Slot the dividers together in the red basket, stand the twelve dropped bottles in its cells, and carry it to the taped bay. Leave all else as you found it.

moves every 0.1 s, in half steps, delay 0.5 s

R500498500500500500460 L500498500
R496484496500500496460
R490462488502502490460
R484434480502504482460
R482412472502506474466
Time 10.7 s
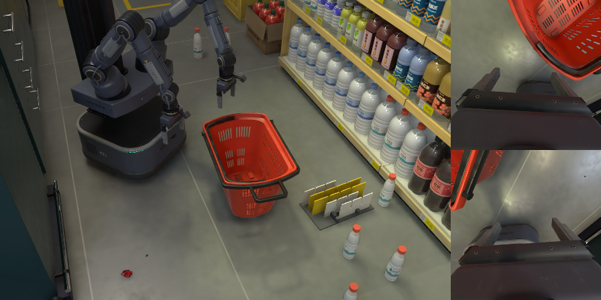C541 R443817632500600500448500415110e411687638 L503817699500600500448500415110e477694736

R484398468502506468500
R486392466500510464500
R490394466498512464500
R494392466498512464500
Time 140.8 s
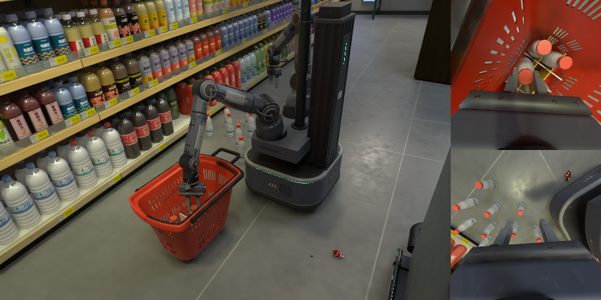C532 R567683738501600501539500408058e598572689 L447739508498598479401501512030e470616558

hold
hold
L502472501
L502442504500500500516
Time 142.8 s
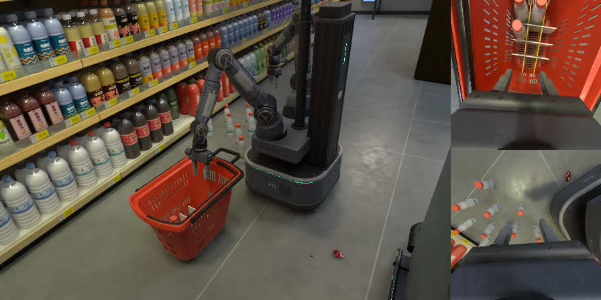C532 R567683738501600501539500408058e598572689 L456712542493598482420505559058e490586576

L524472609501536496500
L523474608502536497500
L525478612504538495500
L524482609502536494500
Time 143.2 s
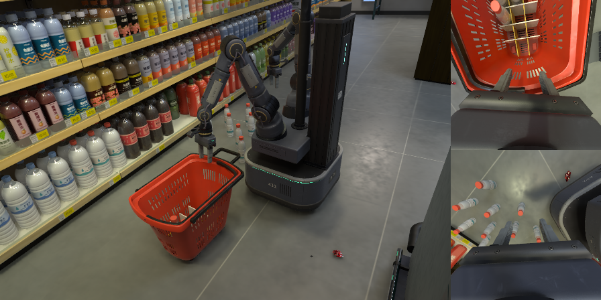C532 R567683738501600501539500408058e598572689 L461703563492599486438506578058e504578580

L526488611501536496500
L526492611502536497500
L528498612504538495500
L528502612504538495500
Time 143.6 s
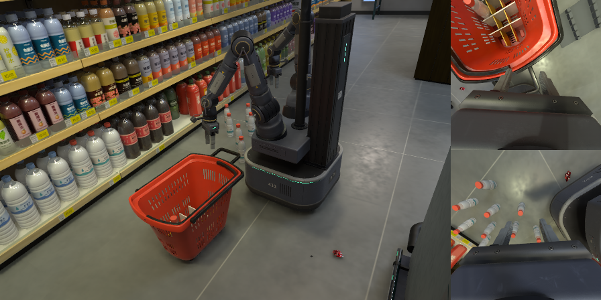C532 R567683738501600500539500408058e598572689 L466698583491599487458508590058e513575579

L527508609502536497500
L528512608501536496500
L530518609502538494500
L530522606504538495500
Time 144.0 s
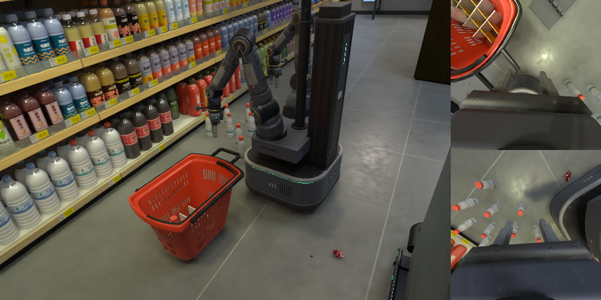C532 R567683738501600501539500408058e598572689 L471695608491599491486508599058e513574584

L532528606504538495500
L535534602502536497500
L536540598502536497500
L539544598504538495500
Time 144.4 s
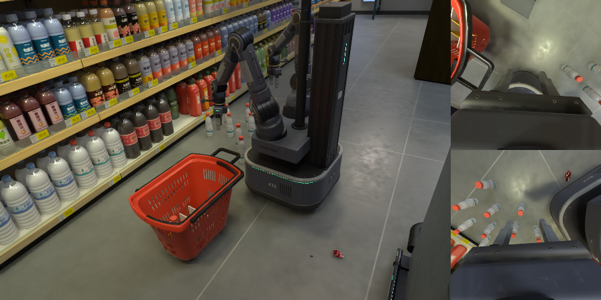C532 R567683738501600500539500408058e598572689 L477696631492599493513508599058e511575599

L541548594502538494500
L541552587501534496500
L547558587502534497500
L546558581502534497500
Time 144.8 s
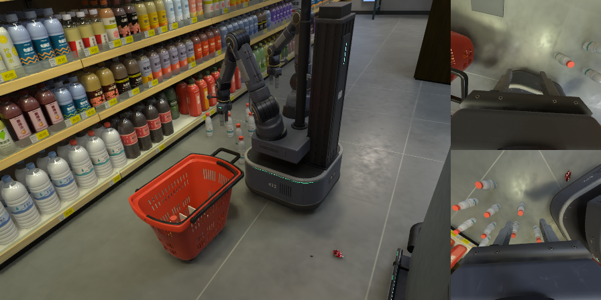C532 R567683738500600500539500408058e598572689 L483701650494600496536506593058e508579616

L549560578504534495500
L549560571502532497500
L546552558502526497500
L536538542501518498500
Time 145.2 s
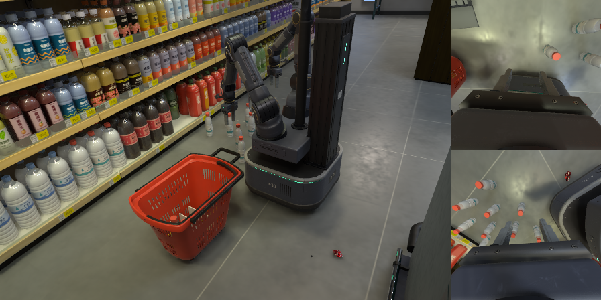C532 R567683738500600500539500408058e598572689 L493712673497600497562504578058e506588633

L519518522501510498500
L505506506
hold
hold
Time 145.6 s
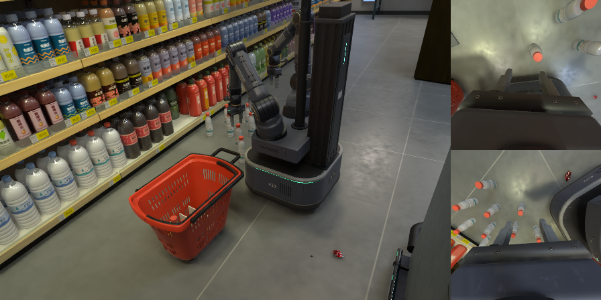C532 R567683738500600500539500408058e598572689 L503725689499600499579501561058e507600648

hold
hold
L498498499
L497498498
